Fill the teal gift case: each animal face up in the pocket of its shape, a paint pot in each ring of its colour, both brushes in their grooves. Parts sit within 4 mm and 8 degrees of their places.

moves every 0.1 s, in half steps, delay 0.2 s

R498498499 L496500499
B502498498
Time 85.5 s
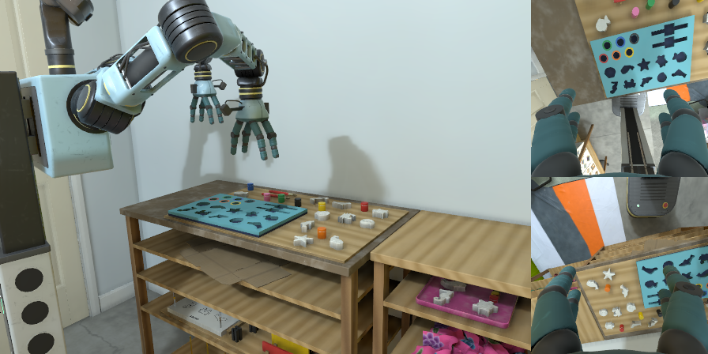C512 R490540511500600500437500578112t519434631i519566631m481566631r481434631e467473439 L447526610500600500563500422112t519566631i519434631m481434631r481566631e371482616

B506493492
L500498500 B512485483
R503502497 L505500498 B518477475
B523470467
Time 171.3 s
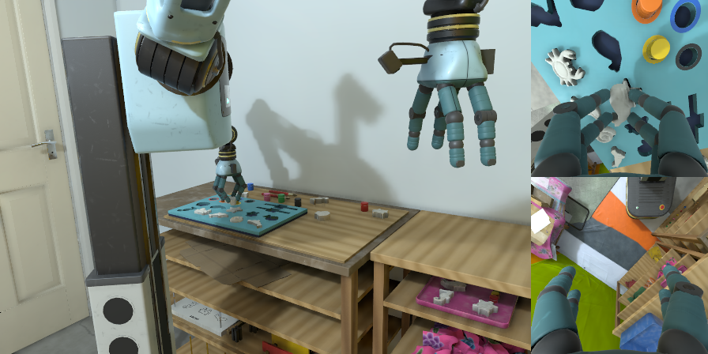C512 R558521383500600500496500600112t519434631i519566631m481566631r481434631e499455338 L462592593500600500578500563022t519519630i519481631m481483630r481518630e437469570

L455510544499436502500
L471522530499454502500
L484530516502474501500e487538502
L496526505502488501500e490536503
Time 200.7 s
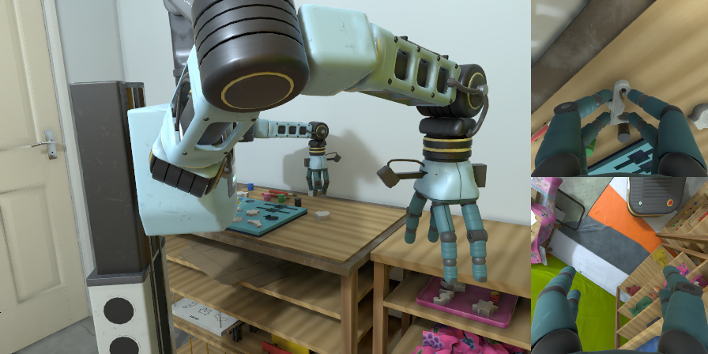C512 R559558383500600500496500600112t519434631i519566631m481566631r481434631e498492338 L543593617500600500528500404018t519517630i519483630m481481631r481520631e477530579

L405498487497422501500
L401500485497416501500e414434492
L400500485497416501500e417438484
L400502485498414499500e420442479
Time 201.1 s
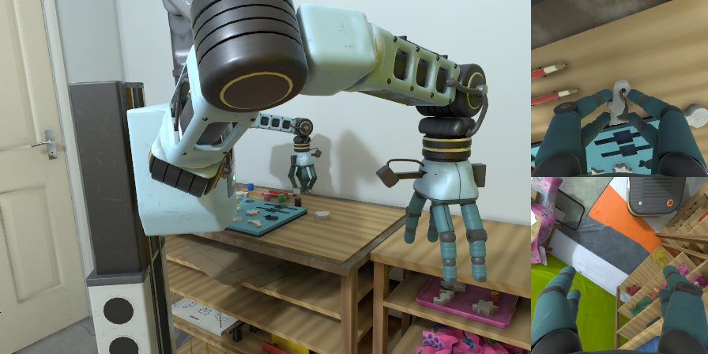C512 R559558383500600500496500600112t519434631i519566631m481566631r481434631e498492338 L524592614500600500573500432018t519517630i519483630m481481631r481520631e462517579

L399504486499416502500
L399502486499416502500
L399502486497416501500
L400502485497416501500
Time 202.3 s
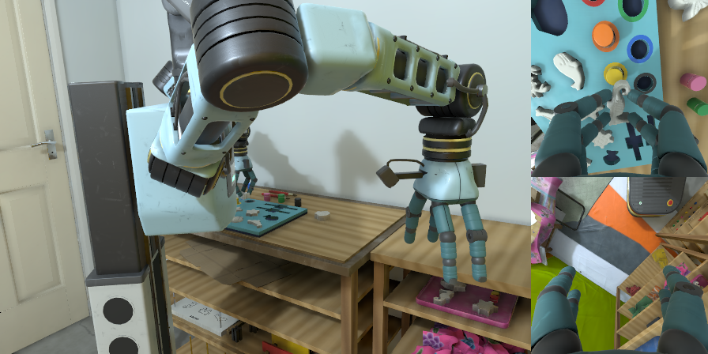C512 R559558383500600500496500600112t519434631i519566631m481566631r481434631e499492339 L467592607500600500565500576018t519517630i519483630m481481631r481520631e432490559

L402502483497418501500e503468473
L402502483497418501500e544452490
L401500487499416502500e561452502
L400498489501416503500e547470505
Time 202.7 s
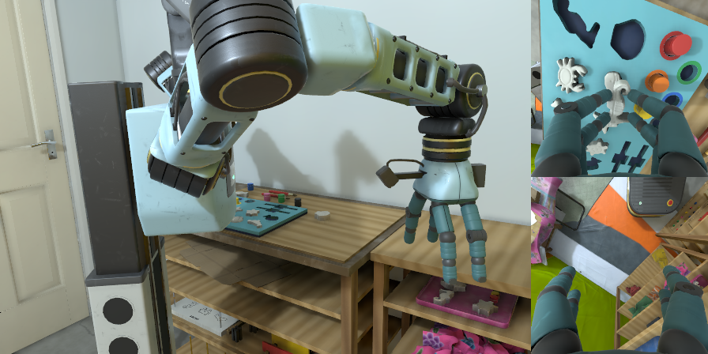C512 R558558383500600500496500600112t519434631i519566631m481566631r481434631e499492339 L451592604501600499525500597018t519517630i519483630m481481631r481520631e433483553

L403498488501418503500e521492507
L409504488499424502500e509506511
L422510488499434502500e507516522
L448522491499454502500e507524530
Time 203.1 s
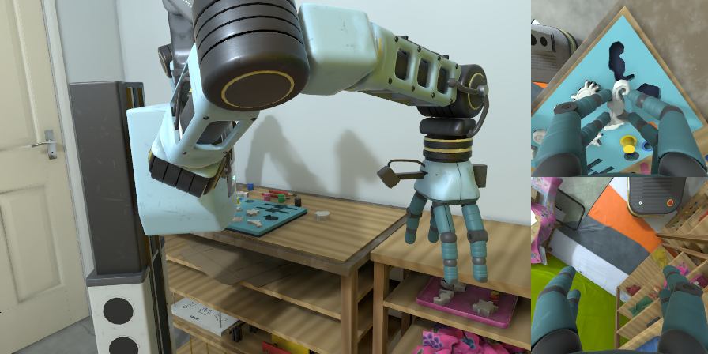C512 R558558383500600500496500600112t519434631i519566631m481566631r481434631e499492339 L430592602501600500467500595018t519517630i519483630m481481631r481520631e440477552

L470530494499472502500e500530530
L489528494e493530525
L499520496e492524518
L503510497e492518512
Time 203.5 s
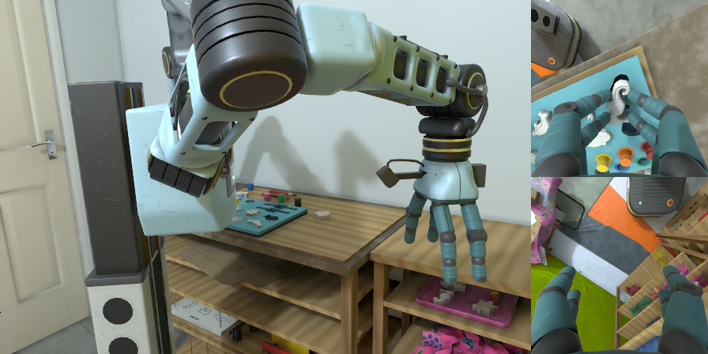C512 R559558383500600500496500600112t519434631i519566631m481566631r481434631e499492339 L425597601500600500452501588018t519517630i519483630m481481631r481520631e441480556

Le490514509
hold
hold
hold
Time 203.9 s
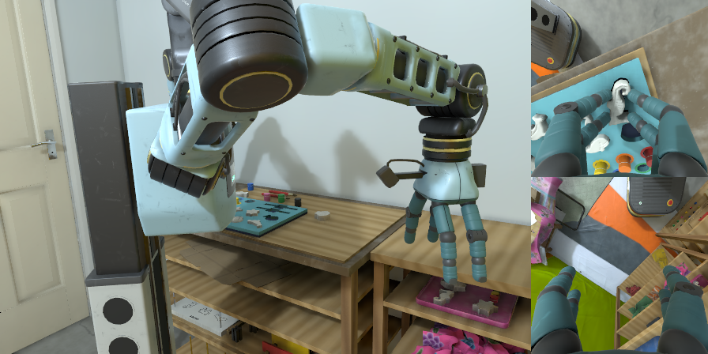C512 R559558383500600500496500600112t519434631i519566631m481566631r481434631e499492339 L425598601500600500452500588018t519517630i519483630m481481631r481520631e441480557

hold
hold
hold
L503498497
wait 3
L503502497
L502506494
L502512494
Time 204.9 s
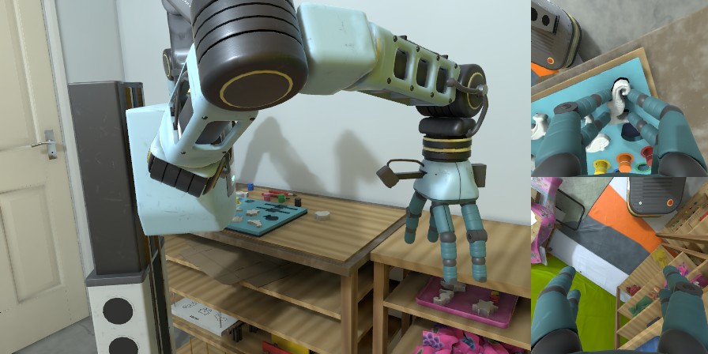C512 R559558383500600500496500600112t519434631i519566631m481566631r481434631e499492339 L425598601500600500452500588018t519517630i519483630m481481631r481520631e441480557

L501516496t500496498i500508497m500511496r500488495
L503516499t500498500i500503499m500504499r500496499
L503512499t500501500i500499500m500499500r500501500
L503510497t500503500i500497500m500497500r500503500
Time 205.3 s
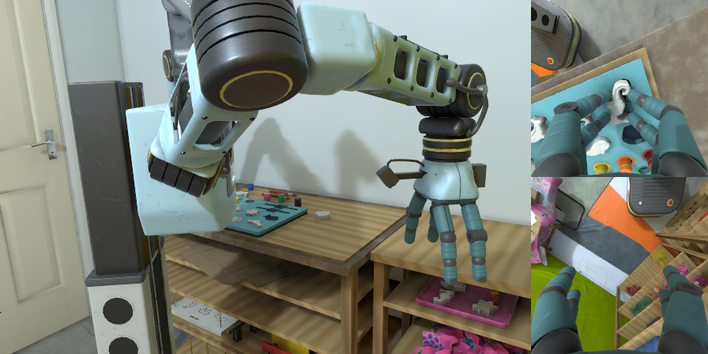C512 R559558383500600500496500600112t519434631i519566631m481566631r481434631e499492339 L425600601500600500452500588019t518518630i519483630m481480631r481520631e441482558

Lt500505500i500495500m500494500r500504500
Lt500507501i500492501m500493500r500505500
Lt500506501r500506500
Lm500498500r500506500
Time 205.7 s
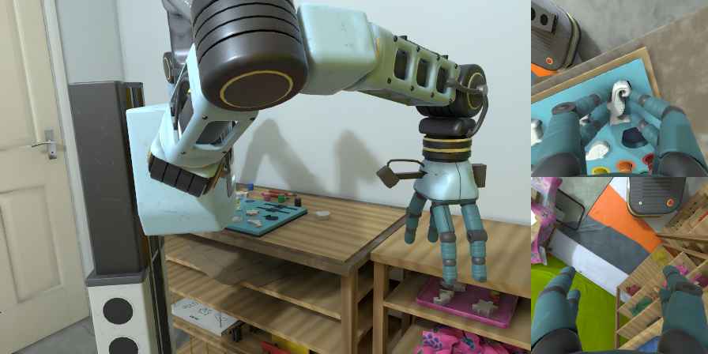C512 R559558383500600500496500600112t519434631i519566631m481566631r481434631e499492339 L425601601500600500452500588026t518521630i519479630m481477631r481523631e441482558

L503498499r500503500
L503488499r500500501
L504474499500504500500t500496500i500505500m500504500r500495500
L512452502500514500500i500505500r500489500
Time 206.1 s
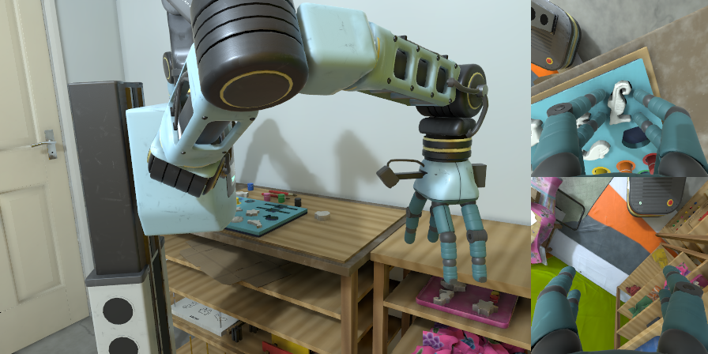C512 R559558383500600500496500600112t519434631i519566631m481566631r481434631e499492339 L425600601500600500452500588036t518526631i519474631m481473631r481528631e441482558

L523438508502526501500t500496500m500504500r500495500e510476482
L541448516500546500500t500496500i500505500m500504500r500495500e515486493
L555470525500564500500t500496500i500504500m500504500r500496500e509502505
L563488532501576498500t500496500i500504500m500504500e499516515
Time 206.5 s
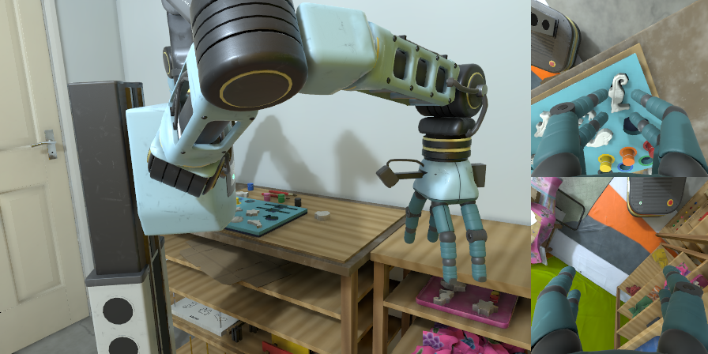C512 R559558383500600500496500600112t519434631i519566631m481566631r481434631e499492339 L427592602500600500462500592027t518522631i519478631m481477631r481521631e444476554

L567498533501580498500t500499500i500501500m500501500r500499500e491522520
L569500534501582498500t500496499i500506498m500506498r500494498
L569500534500582500500t500499500i500501500m500502500r500499500
L569500532500582500500t500497499i500505499m500505499r500495499
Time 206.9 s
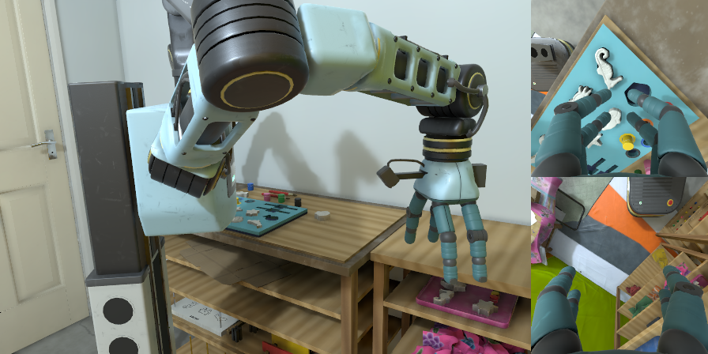C512 R559558383500600500496500600112t519434631i519566631m481566631r481434631e499492339 L439589609500600500516500599019t518518631i519482631m481481630r481518631e445477556

L569500534501582498500t500494498i500510497m500509497r500490497
L569500534503582499500t500501501i500498501m500499501r500502501
L569500534503582499500
L567500532502582501500
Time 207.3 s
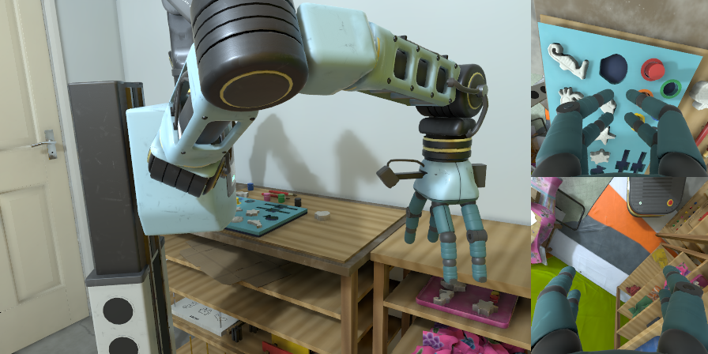C512 R559558383500600500496500600112t519434631i519566631m481566631r481434631e499492339 L452589617500600499564500577008t518513629i519489629m481488629r481511629e445481560

L569500532500582500500
L569500534501582498500
L569502534501582498500
L569502534501582498500
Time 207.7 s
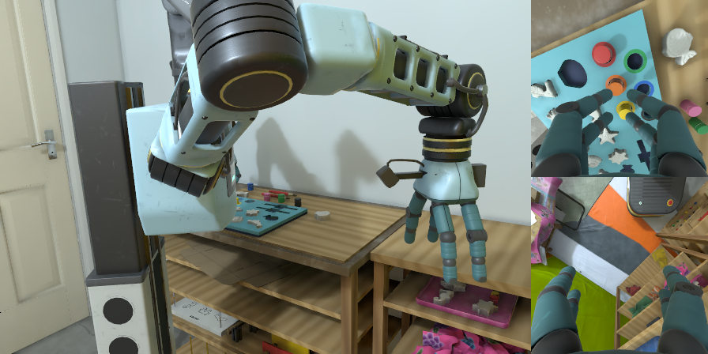C512 R559558383500600500496500600112t519434631i519566631m481566631r481434631e499492339 L464589623500600499594501534018t518517631i519483631m481483631r481517631e446487565

L569500532503582499500
L567500532503582499500
L567500532503582499500
L567502532500582500500
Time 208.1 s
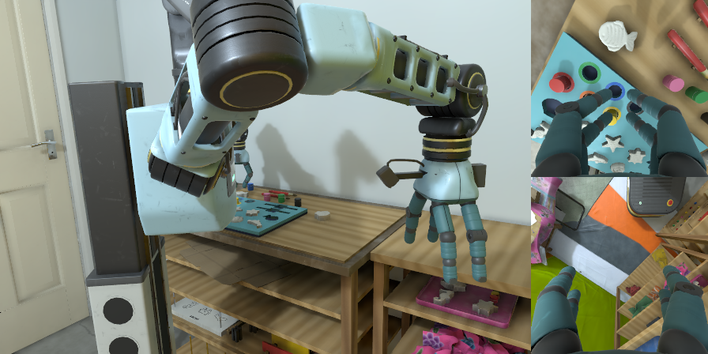C512 R559558383500600500496500600112t519434631i519566631m481566631r481434631e499492338 L476589630500600499598500482018t518517631i519483631m481483631r481517631e448495570

L569502532500582500500
L569502532500582500500
L567502532503582499500
L564502530503580499500
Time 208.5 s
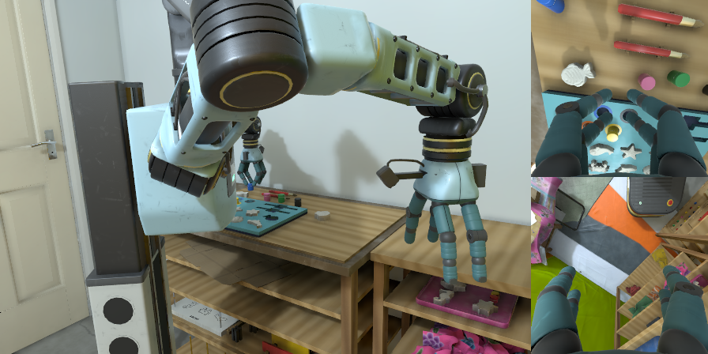C512 R559558383500600500496500600112t519434631i519566631m481566631r481434631e499492338 L487589636500600499580500440019t518517631i519483631m481483631r481517631e454504575

L559502526503574499500
L546504520500556500500
L532506511500536500500
L518506504500518500500
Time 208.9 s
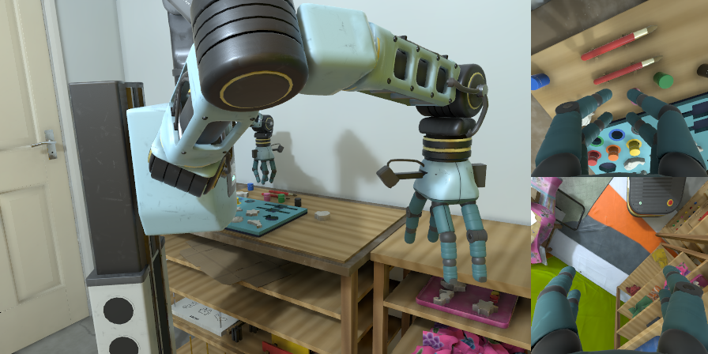C512 R559558383500600500496500600112t519434631i519566631m481566631r481434631e498492338 L499589643500600499538499408019t518517631i519483631m481483631r481517631e461514579

L509504499502508501500
hold
L501502496
hold
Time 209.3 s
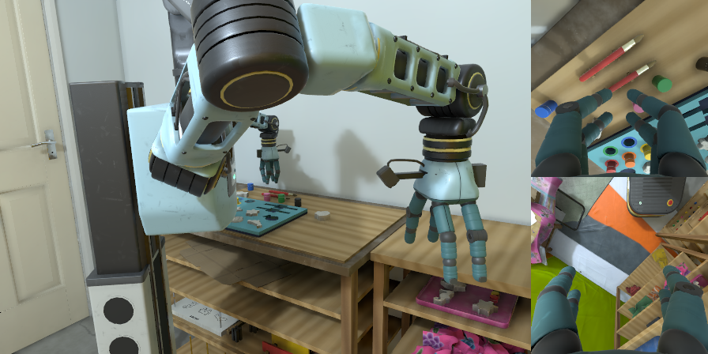C512 R559558383500600500496500600112t519434631i519566631m481566631r481434631e498492338 L501590644499600500530500405019t518517631i519483631m481483631r481517631e463517579

hold
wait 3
L500500494
hold
hold
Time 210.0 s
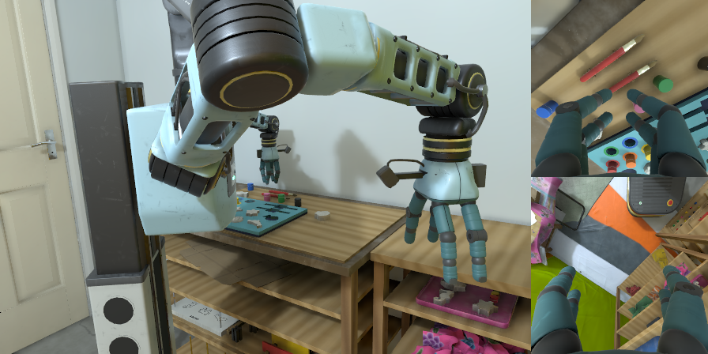C512 R559558383500600500496500600112t519434631i519566631m481566631r481434631e498492338 L500590644500600500530500405019t518517631i519483631m481483631r481517631e463517579

hold
B499500500
B495504498
B487511494
B477518489
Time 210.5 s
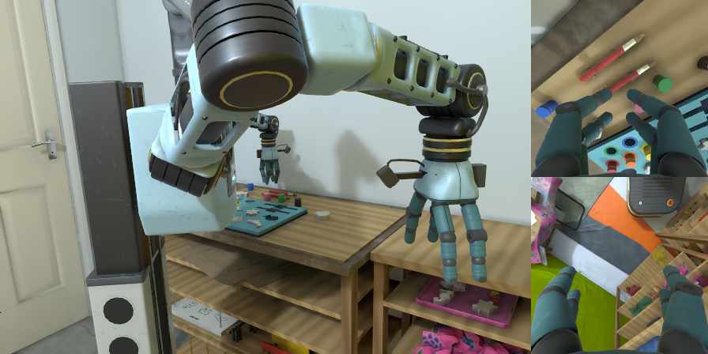C512 R558558383500600500496500600112t519434631i519566631m481566631r481434631e497492339 L500590644499600500530500405019t518517631i519483631m481483631r481517631e462516580

B467524485
B460530482
B455535480
B452538478
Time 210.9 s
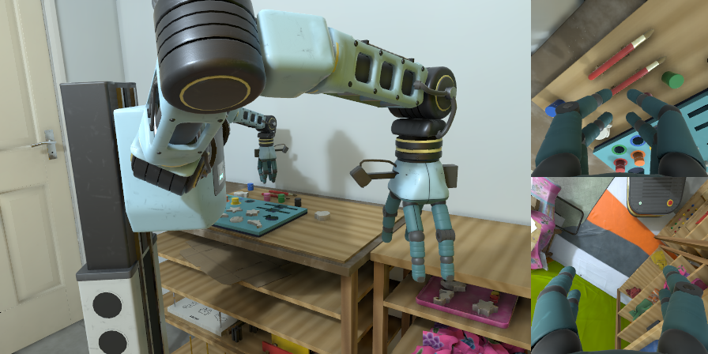C512 R544558387500600500499500600112t519434631i519566631m481566631r481434631e479492347 L496590651499600500526500404019t518517631i519483631m481483631r481517631e454516589

L507502498500500500500 B450539477
B450539477
B453538478
L501496496 B458535480
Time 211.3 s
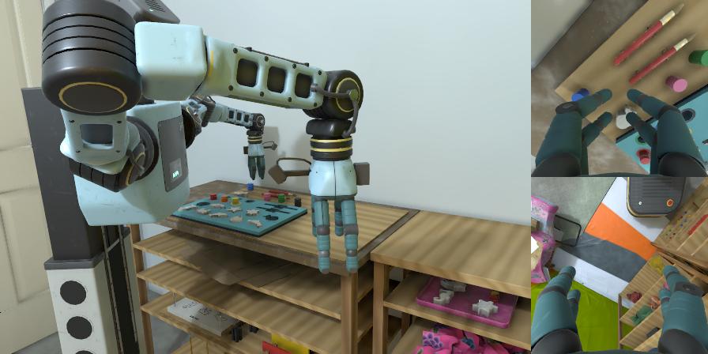C512 R516558397500600500506500600112t519434631i519566631m481566631r481434631e451491363 L486590662500600500520500402019t518517631i519483631m481483631r481517631e443519605

B463529483
B469522487
B477516490
B487510494
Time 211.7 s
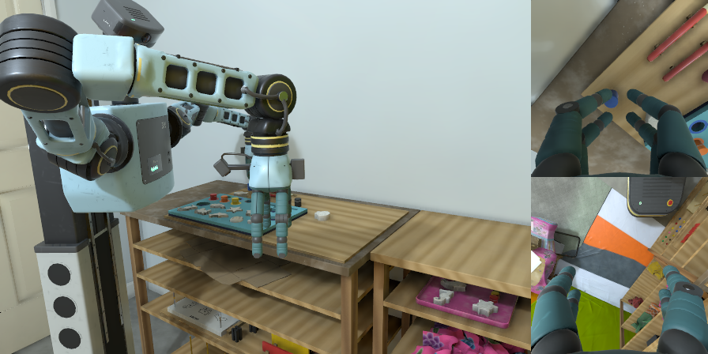C512 R495558408500600500512500599112t519434631i519566631m481566631r481434631e427493374 L480590675500600500514500401019t518517631i519483631m481483631r481517631e432515618

hold
hold
hold
hold
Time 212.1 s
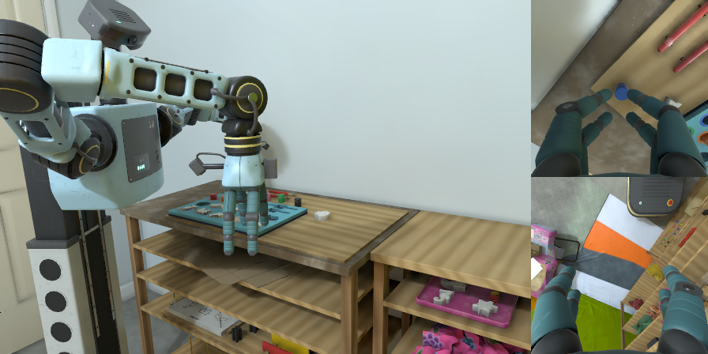C512 R491558411500600500514500599112t519434631i519566631m481566631r481434631e423492378 L480591678500600500513500401019t518517631i519483631m481483631r481517631e431516621

hold
hold
hold
hold
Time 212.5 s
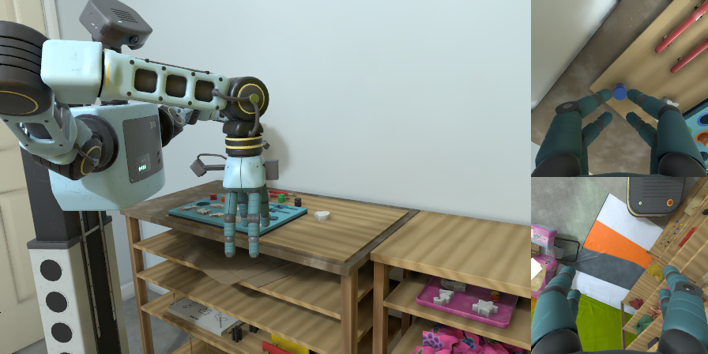C512 R490558411500600500514500599112t519434631i519566631m481566631r481434631e423492377 L479590678500600500513500401019t518517631i519483631m481483631r481517631e431516621

hold
hold
hold
hold
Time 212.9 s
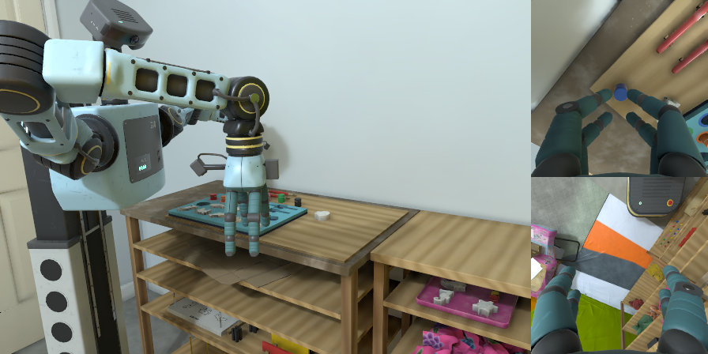C512 R490558410500600500514500599112t519434631i519566631m481566631r481434631e423492377 L479590678500600500513500401019t518517631i519483631m481483631r481517631e431516621

R503504497 L500500494
L499502491
L499518491
L501538492
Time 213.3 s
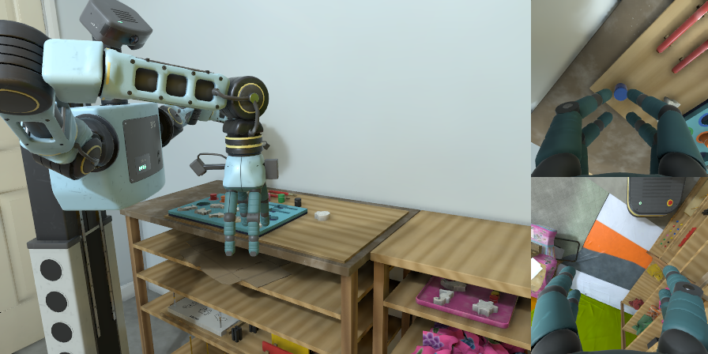C512 R490558410500600500514500599112t519434631i519566631m481566631r481434631e423492377 L479590678500600500513500401019t518517631i519483631m481483631r481517631e430516621

L501554492
L500560494t500494500i500505500m500505500r500495500
L501546496
L501526496t500494500i500505500r500495500
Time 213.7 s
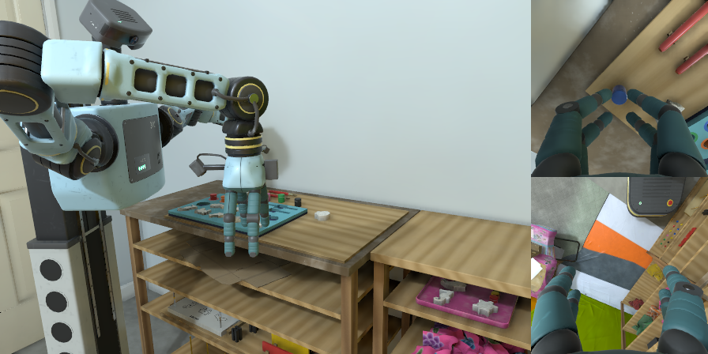C512 R490558410500600500514500599112t519434631i519566631m481566631r481434631e423492377 L479599677500600500513500401017t518516631i519483631m481483631r481517631e432519621

L500510494t500494500i500505500m500505500r500495500
Lt500494500i500505500m500505500r500495500
Lt500494500i500505500m500505500r500495500
Li500505500m500505500r500495500
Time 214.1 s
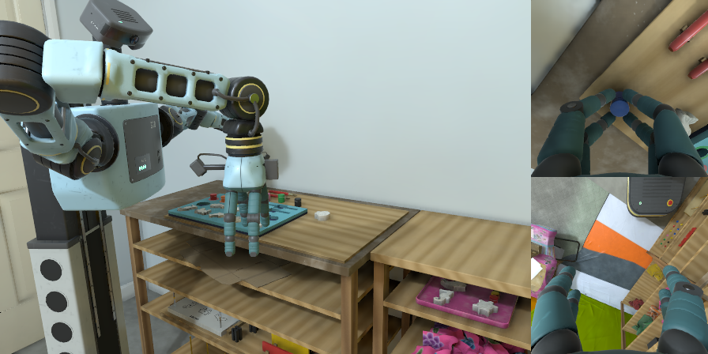C512 R490558410500600500514500599112t519434631i519566631m481566631r481434631e423492377 L479602677500600500513500401005t518509631i519488631m481488631r481512631e433520621

Li500505500m500505500r500495500
L502498494t500497499i500503499m500502499r500497499
L502488494t500493497i500508496m500507496r500492496
L500474494t500490496i500513494m500512494r500488494
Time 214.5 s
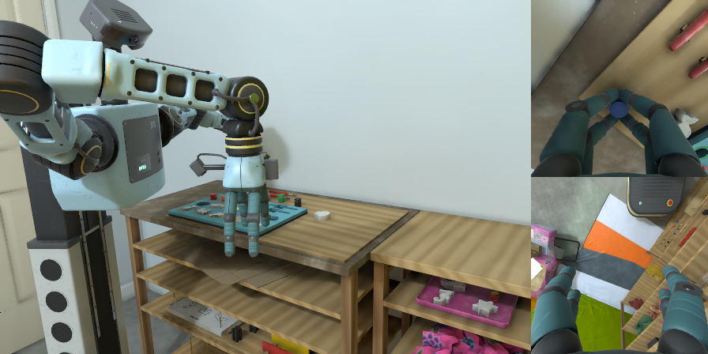C512 R490558410500600500514500599112t519434631i519566631m481566631r481434631e423492377 L479602677500600500513500401000t519506632i519492632m481493632r481507632e433520621

L499452485t500490495i500514493m500514494r500487494
L496438469m500513494
L490446437t500492496i500513494m500511495r500489495
L481468407t500491496i500514493m500512494r500488494
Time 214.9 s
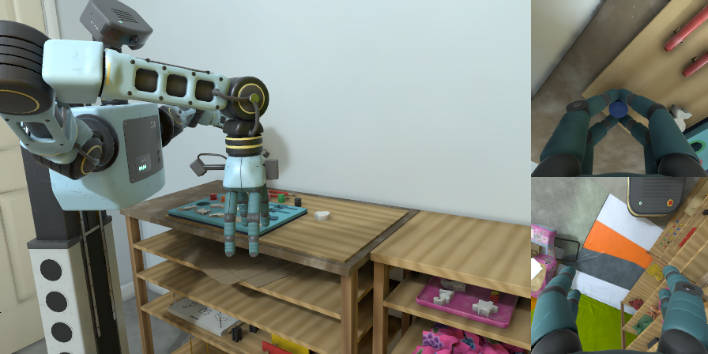C512 R490558410500600500514500599112t519434631i519566631m481566631r481434631e423492377 L479595675500600500513500401000t519504631i519493631m481494631r481505631e429514621

L476488380
L472498366
L472502359
L471504361e455448472
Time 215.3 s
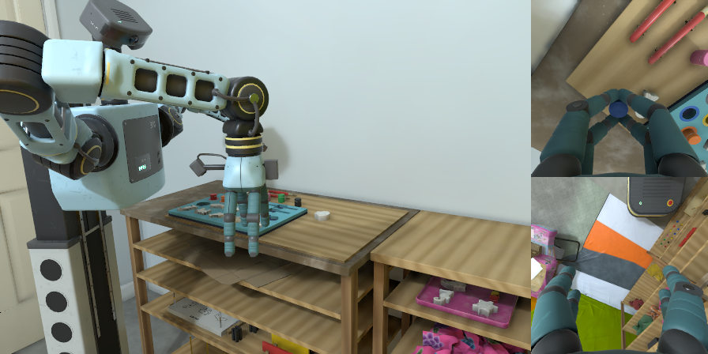C512 R490558410500600500514500599112t519434631i519566631m481566631r481434631e423492377 L475590656500600501512501401000t519504631i519493631m481494631r481505631e419499617

L475506371e464462477
L478512387
L486524419
L492534449
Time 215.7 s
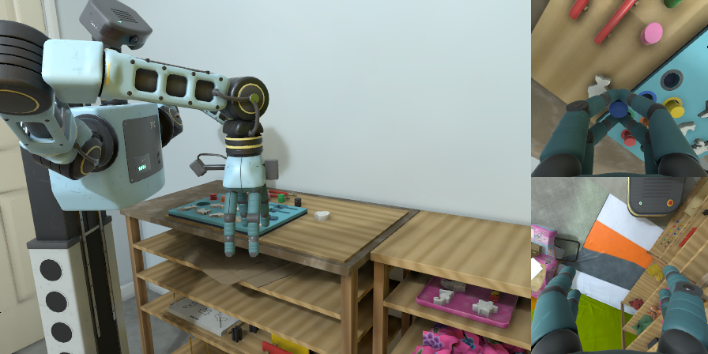C512 R490558410500600500514500599112t519434631i519566631m481566631r481434631e423492377 L470591633500600501513501401000t519504631i519493631m481494631r481505631e413490611

L498530474
L500522487t500494497i500510496m500508496r500492496
L502512494
hold
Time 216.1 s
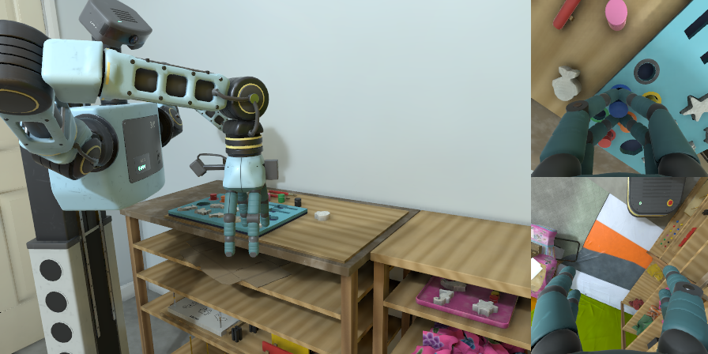C512 R490558410500600500514500599112t519434631i519566631m481566631r481434631e423492377 L469596627500600500513500401000t519504631i519493631m481494631r481505631e415490612

hold
hold
hold
hold
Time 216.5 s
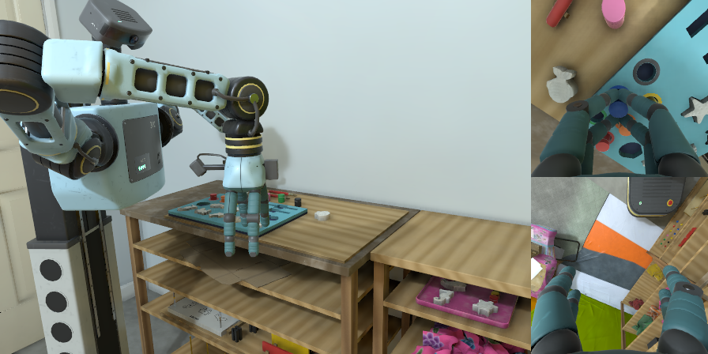C512 R490558410500600500514500599112t519434631i519566631m481566631r481434631e423492377 L469597627500600500513500401000t519504631i519493631m481493631r481505631e415490612

hold
L503502499
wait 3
L505504498
L505506498
L504512499
L503518499
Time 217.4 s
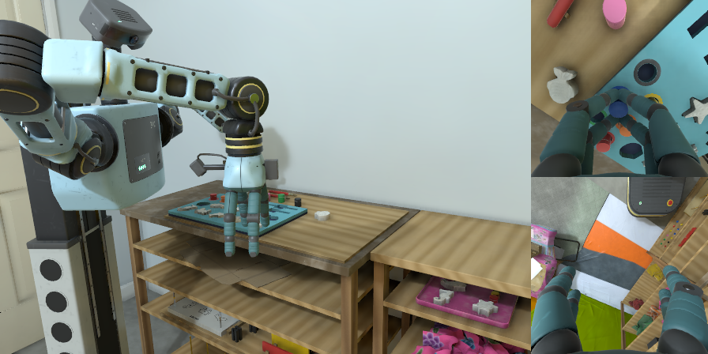C512 R490558410500600500514500599112t519434631i519566631m481566631r481434631e423492377 L469597627500600500513500401000t519504631i519493631m481493631r481505631e415491612

L503518497
L503516497
L503512497t500493497i500511495m500509496r500491496
Lt500492496i500512494m500510495r500489495
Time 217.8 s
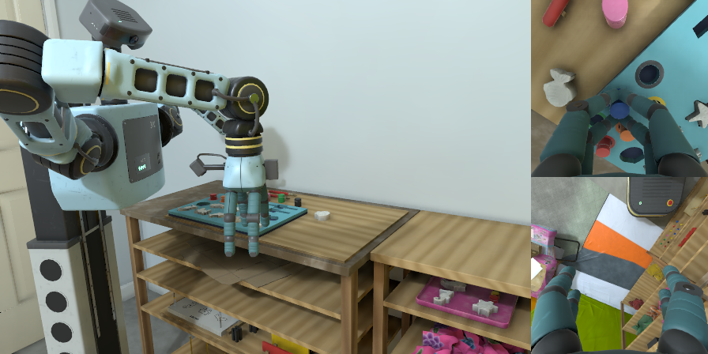C512 R490558410500600500514500599112t519434631i519566631m481566631r481434631e423492377 L469599627500600500513500401000t519504631i519493631m481494630r481506631e417492613

Li500513494m500512495r500488495
Li500512494m500510495r500490495
L501500496t500495498i500508497m500506498r500494498
Li500509496m500507497r500493497
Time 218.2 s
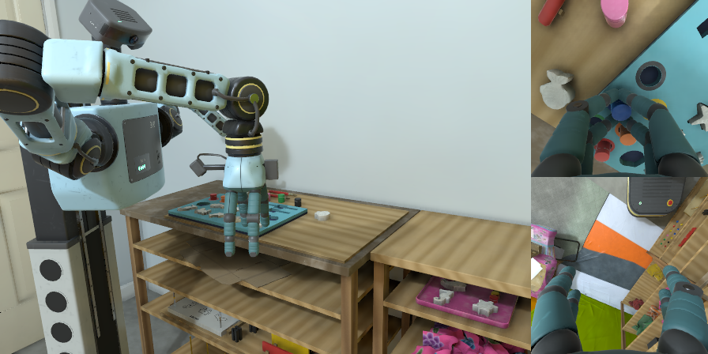C512 R490558410500600500514500599112t519434631i519566631m481566631r481434631e423492377 L469601627500600500513500401000t519504631i519493631m481494630r481505631e417492613

Lt500494497i500510495m500508496r500492496
Lt499495497i500508496m500507497r500493496
L503506497t499496498i500507497m500505498r500495497
hold
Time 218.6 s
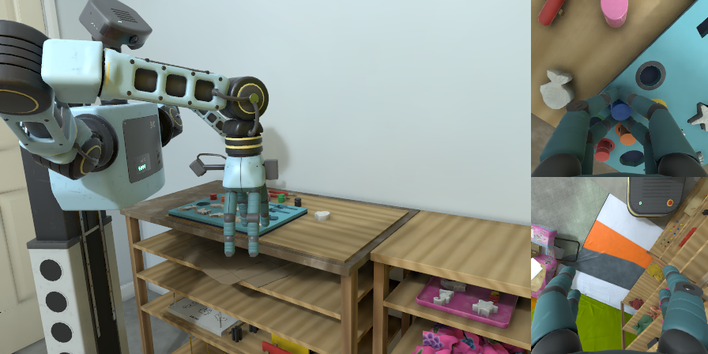C512 R490558410500600500514500599112t519434631i519566631m481566631r481434631e423492377 L469600627500600500513500401000t519504631i519493631m481494631r481506631e417492613

Lt500495498i500508497m500507497r500493497
Lt500494497i500509496m500508496r500492496
Lt500495498i500507497m500505498r500494498
hold
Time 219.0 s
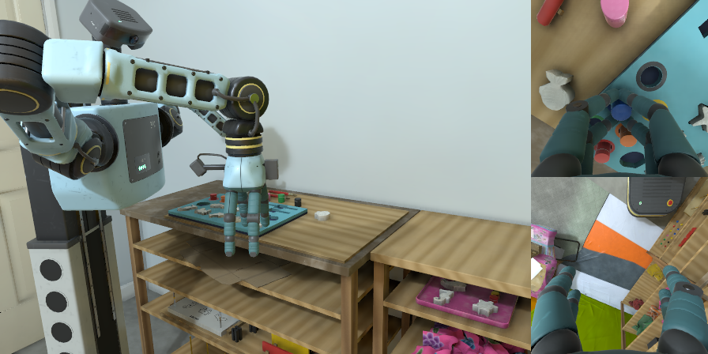C512 R490558410500600500514500599112t519434631i519566631m481566631r481434631e423492377 L469601627500600500513500401000t519505631i519493631m481494630r481506631e417492613

Li500508497m500506498r500493498
Lt500496498i500507497m500505498r500494498
Lt500502499i500501499m500500499r500500499
Lt500509500i500494500m500493500r500507500
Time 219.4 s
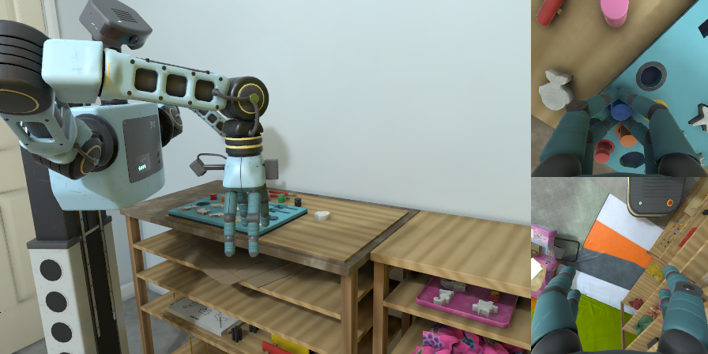C512 R490558410500600500514500599112t519434631i519566631m481566631r481434631e423492377 L469601627500600500513500401000t519505631i519493631m481493631r481506631e417492613

Lt499510500i500492500m500491500r500509500
Lt499509500r500509500
Lt499507500r500508500
hold
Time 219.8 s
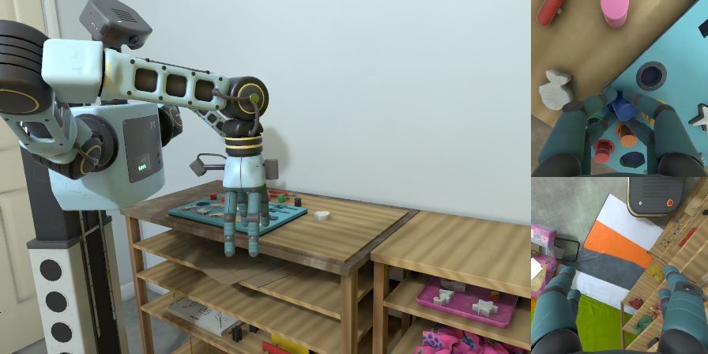C512 R490558410500600500514500599112t519434631i519566631m481566631r481434631e423492377 L469601627500600500513500401011t519514631i519487631m481486631r481513631e417492613

Lt500502500
Lt500499500r500499500
Lt500498500
hold
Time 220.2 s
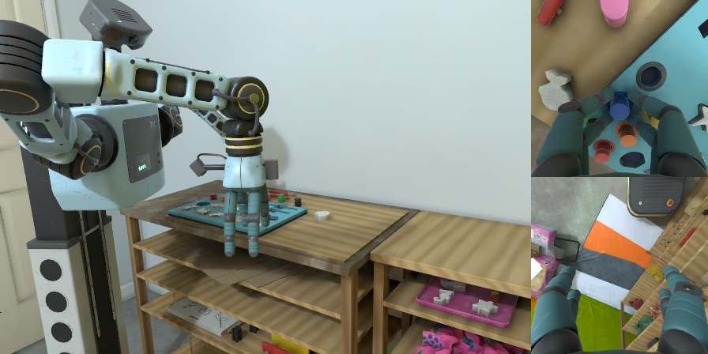C512 R490558410500600500514500599112t519434631i519566631m481566631r481434631e423492377 L469601627500600500513500401017t518518631i519485631m481484631r481518631e417492613

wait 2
L503492497500502500500
L504480499i500499500m500499500r500501500
L514464507500510500500
L530454519500522500500
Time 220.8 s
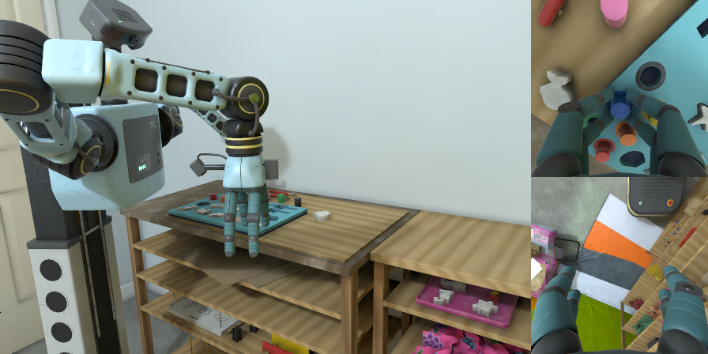C512 R490558410500600500514500599112t519434631i519566631m481566631r481434631e423492377 L470598628500600500511500401015t518516631i519484631m481484631r481516631e416492613

L555464536500542500500
L577482554500558500500
L594498566503572499500
L600508572503576499500
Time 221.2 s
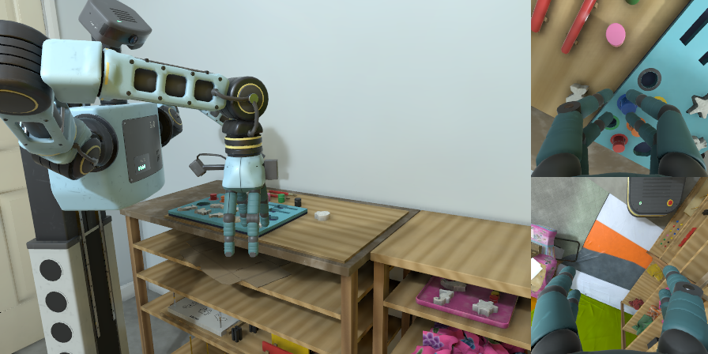C512 R490558410500600500514500599112t519434631i519566631m481566631r481434631e423492377 L478592634500600499489499401016t518516631i519484631m481483631r481517631e418496615

L592514565503572499500
L577520554502560501500
L552518535503540499500
L530514519503522499500
